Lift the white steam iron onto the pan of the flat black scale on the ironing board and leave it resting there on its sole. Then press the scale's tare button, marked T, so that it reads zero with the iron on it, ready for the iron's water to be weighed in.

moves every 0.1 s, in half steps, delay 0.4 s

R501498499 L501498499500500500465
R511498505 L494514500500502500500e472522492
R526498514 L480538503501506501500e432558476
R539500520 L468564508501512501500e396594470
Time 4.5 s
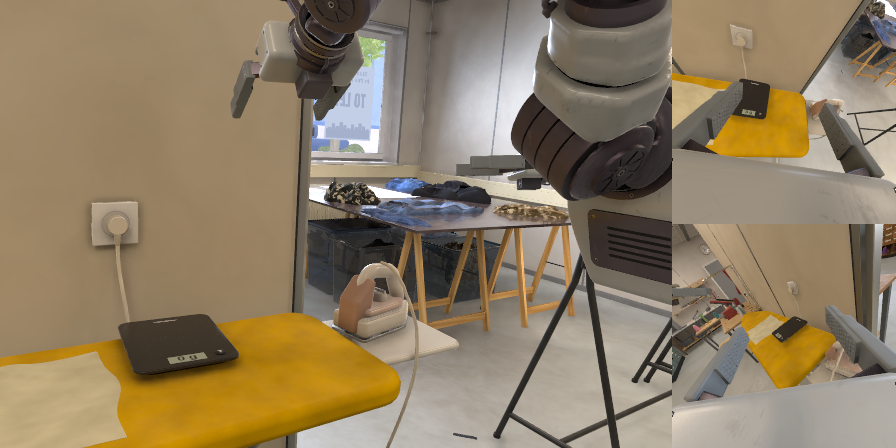C510 R563514495400507500501518598104e696511511 L483496428465550579590496543104e537436320

R542500523 L459586514500516503500e388600487
R540498525 L461598524497518503500e393590508
R543498527 L467602535496520504500e400580526
R547498529 L481600549492522506500
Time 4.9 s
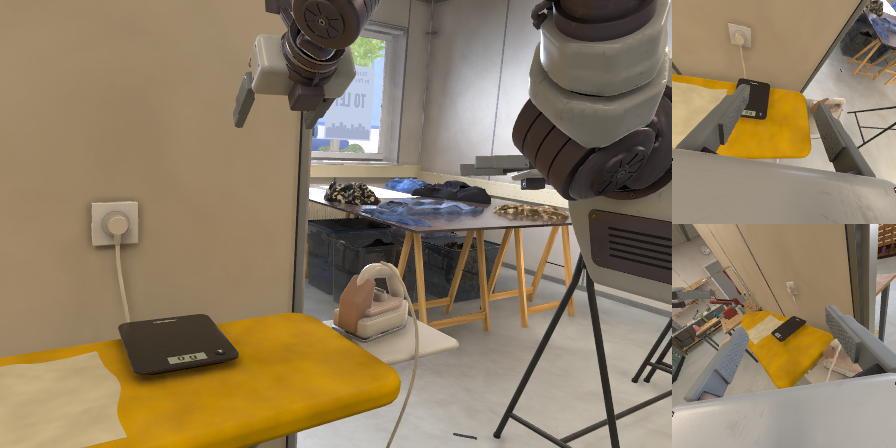C510 R567514498400507500501519598104e701509508 L479503430468549581592497538077e525446316

R547500529 L497598558489524509500
R546498527 L513586568486526512500
R544500526 L529576577483528512500
R540500522 L537558574483526512500
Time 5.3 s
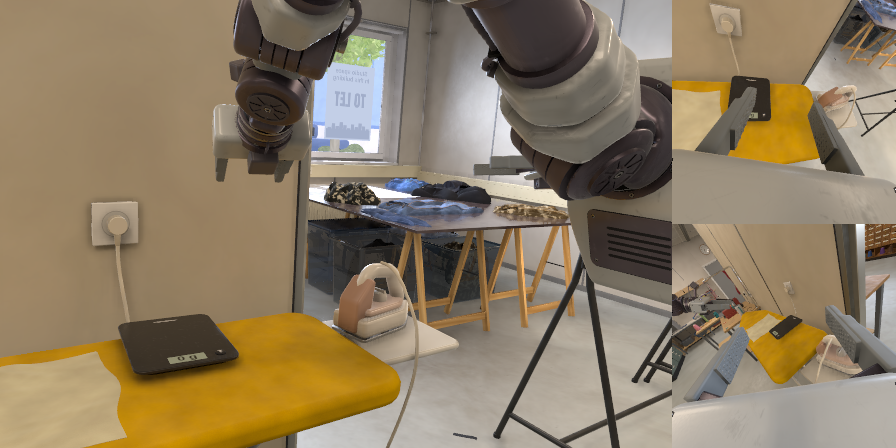C510 R576514503400507500501518598104e711505500 L472524437479551583597500524069e504464321

R534498519 L538540561485520510500e437682572
R529498516 L537524551486514509500e451684592
R529498513 L542518554485516510500e460654623
R530500515 L557518568482520513500e464602659
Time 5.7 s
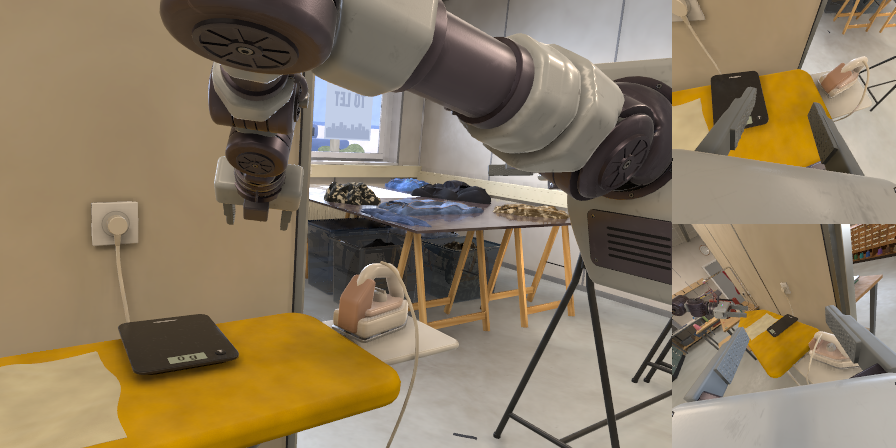C510 R584514509400507500501519598104e716502495 L475539451490558581599509507069e490478330

R526500516 L568516579481520515500e468542666
R516500510 L574510585479520516500e476494670
L575506583478522517500e485462666
L575506580476522516500e498440658
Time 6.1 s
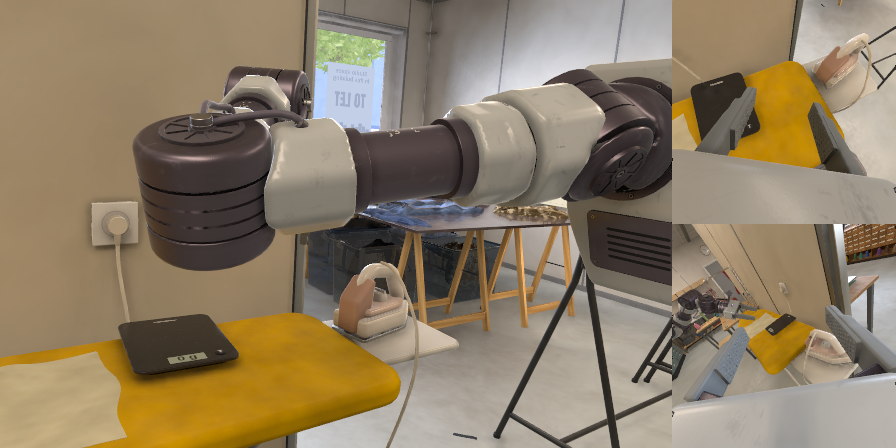C510 R590513513400507500501518598104e721499489 L485546464496567574598516491069e478517356

L574506579476520516500e511428651
R501498496 L573504577479520516500e526426644
L573506577479520516500e537424635
L575506580479522516500e554418632
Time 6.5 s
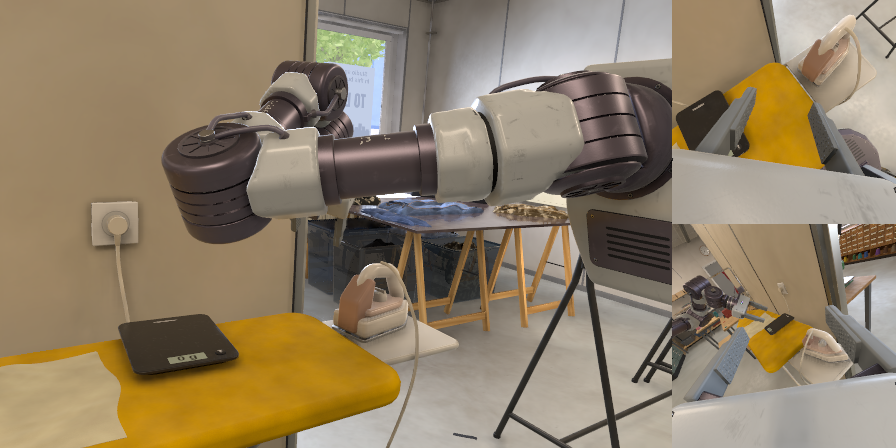C510 R592514514400507500501519598104e722499488 L500548483499577563593524472069e474512390

L574508579479522516500e565414620
L573512577478520515500e581416616
L568516579479520513500e596428614
L561528578482520513500e603442601
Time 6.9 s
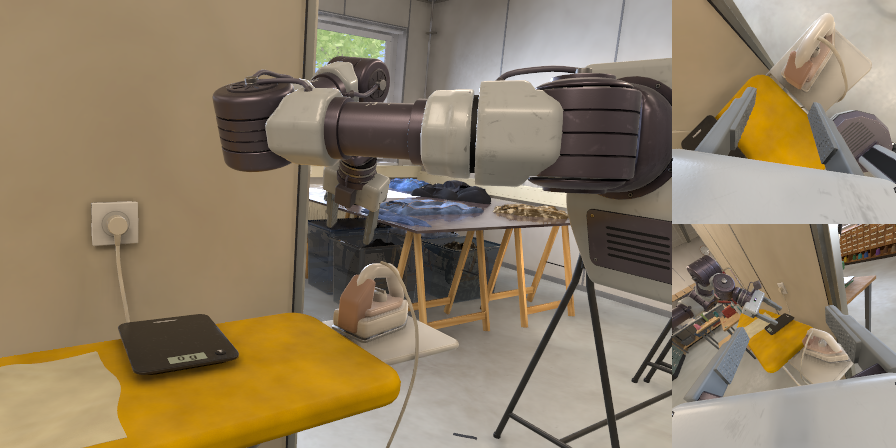C510 R592514514400507500501519598104e722499488 L513549498498585553586529457069e479500411

L550540570486516512500e598474588
L530548553490510507500e572508563
L515546534496506502500
L502530513500502500500
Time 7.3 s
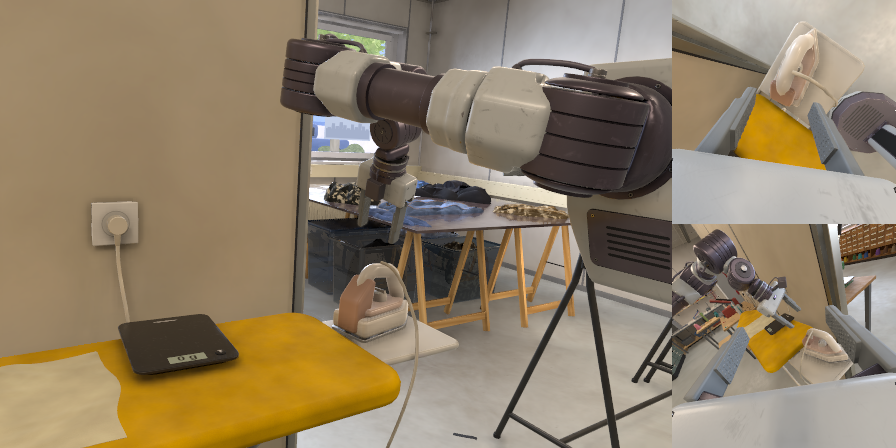C510 R592514514400507500501519598104e722499488 L528553515495592539575529440069e495483436

hold
hold
hold
hold
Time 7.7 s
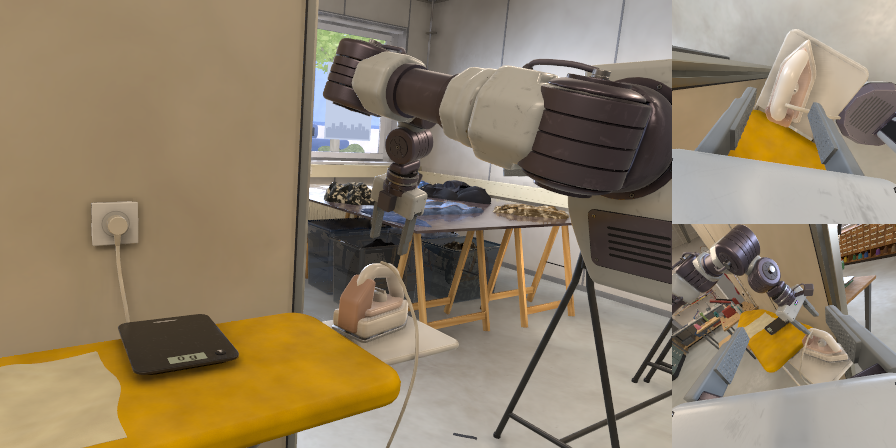C510 R592514515400507500501519598104e722499488 L534562526493594533569529434069e511482450

hold
R498498496
L500498494
hold
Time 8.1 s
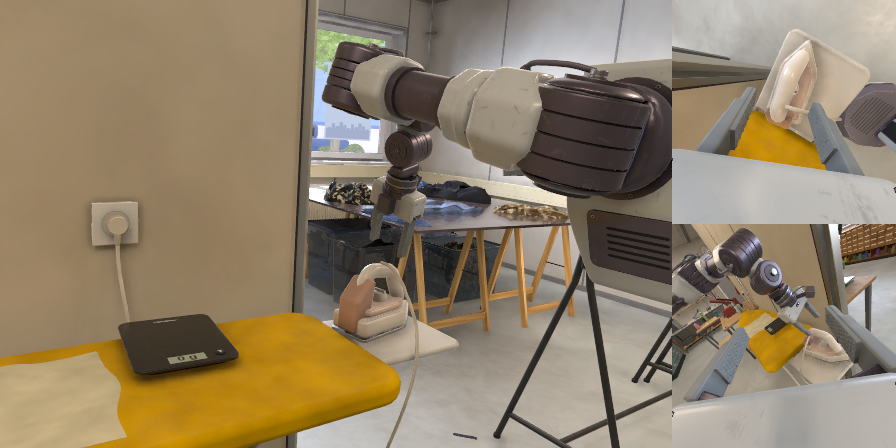C510 R592514514400507500501519598104e722499488 L534562525493594534569529434069e511482450

hold
hold
hold
L497516500500504500500
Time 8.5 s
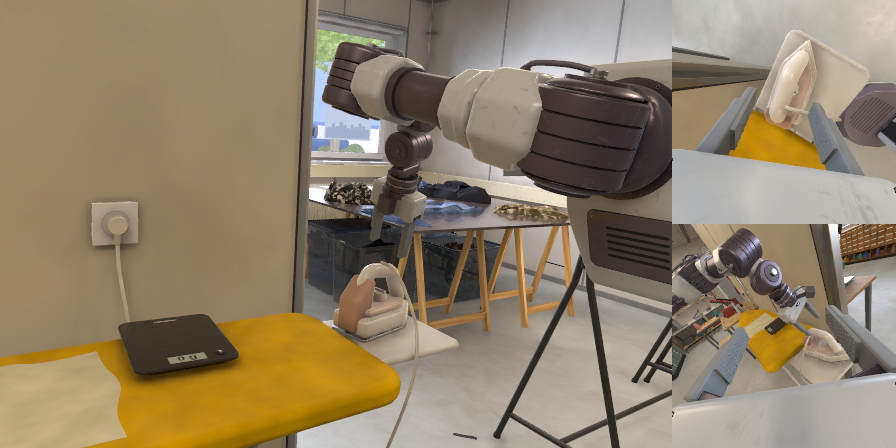C510 R592514514400507500501519598104e722499488 L534562525493594534569529434069e511482450

R498498496 L496536504500508500500
L496552510500508500500
L498558514500508500500
L498558514
L498552514500502500475
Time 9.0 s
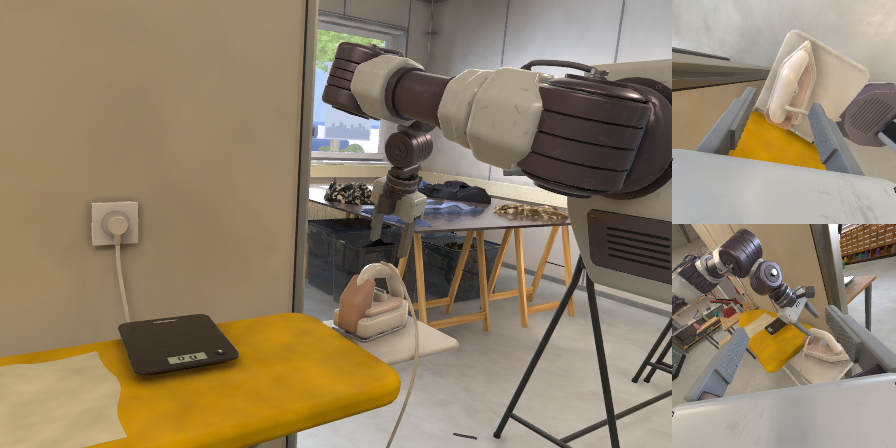C510 R592514514400507500501519598104e722499488 L534563526493594534569529433069e510483450

L497544511
L499534510
L499518504
L499506499
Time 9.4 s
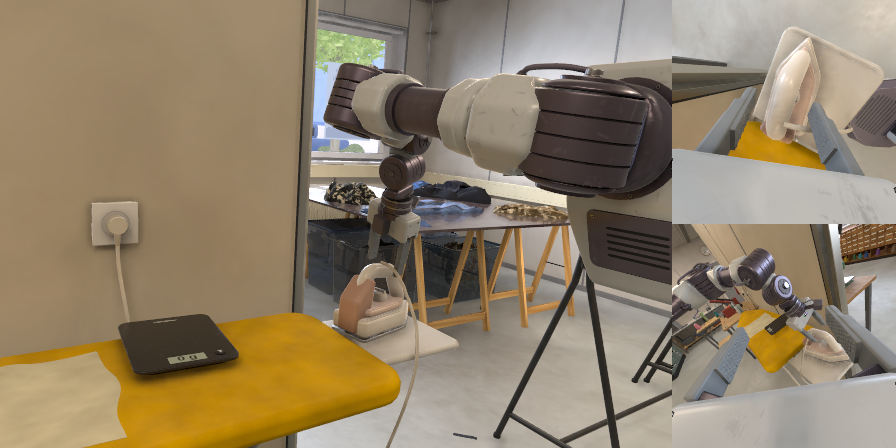C510 R592514514400507500501519598104e722499488 L533575529495594533565528430069e512490452

hold
L498498496501500501460
L500498497501500501460
L500498497500500500460
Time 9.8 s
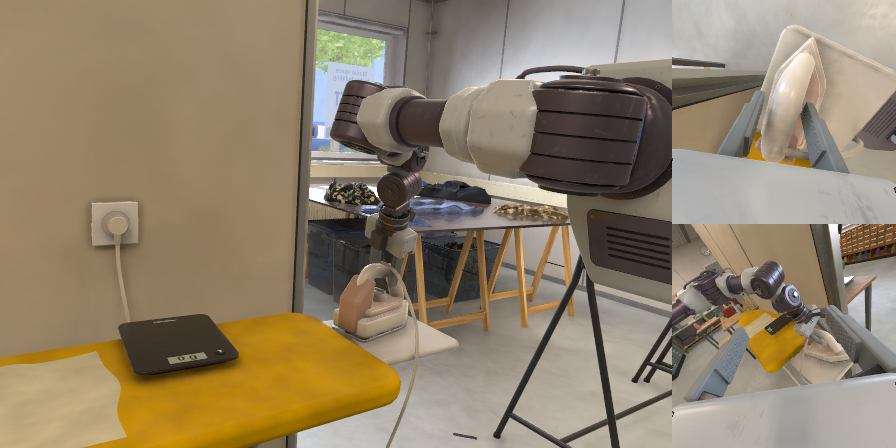C510 R592514514400507500501519598104e722499488 L533583531495594533565528429044e514495454

L500498497501500499462
hold
hold
hold
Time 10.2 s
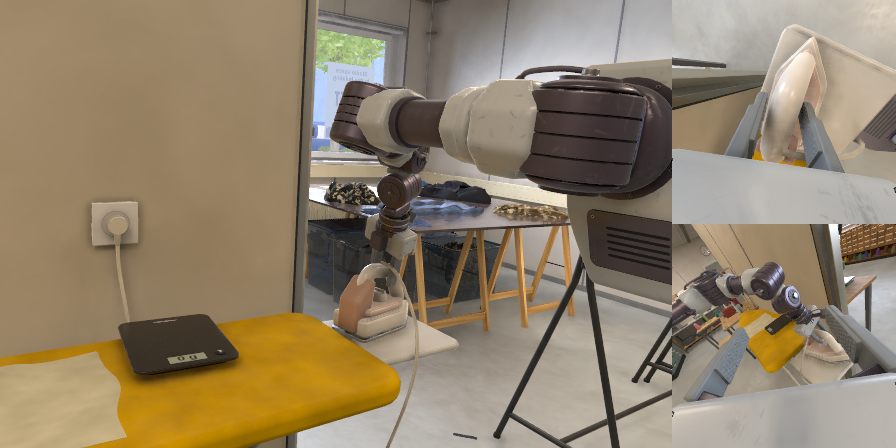C510 R592514514400507500501519598104e722499488 L533583531494594534565529430038e514495454

hold
hold
hold
L500476497
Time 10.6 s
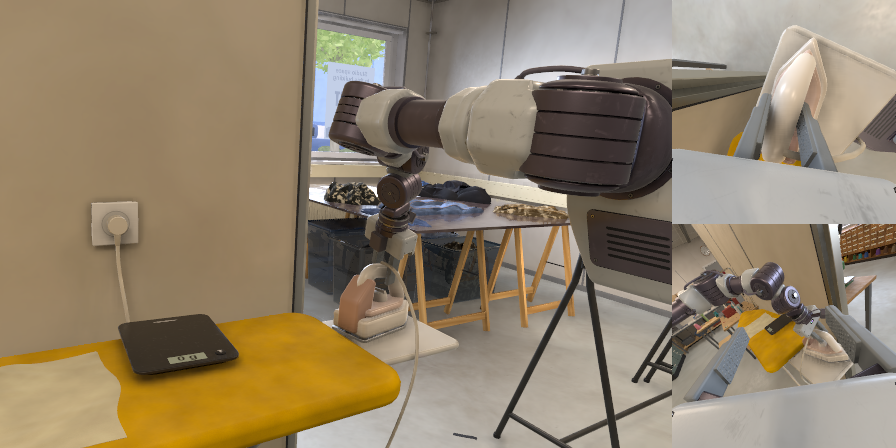C510 R592514514400507500501519598104e722499488 L533583532495594534564529429032e514495454

L500452497
L499418499
L494392492
L480386484499496501500
